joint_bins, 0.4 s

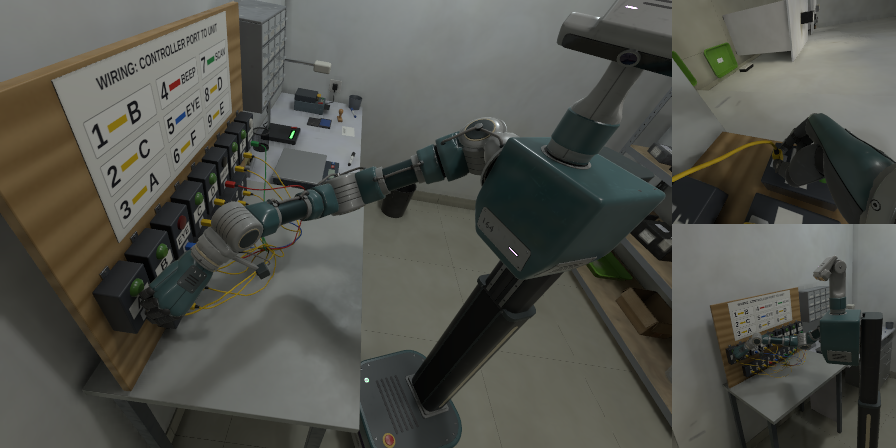R joints 51 21 -43 74 37 -48 -49, 751 -70 1004, 66 -26 -70, 38 93 1, 1, tips 16 35 123, 16 58 125, 7 45 62, -10 43 56, -22 42 51. Torso joints 780. Base. Camera 611 337 1562, -32 -69 -65, -94 30 15

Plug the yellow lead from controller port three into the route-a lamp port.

129 128 128 125 129 129 126 0 128 128 128 128 128 128 128 128 128 128 128 128 128 128 128 128 128 128 128
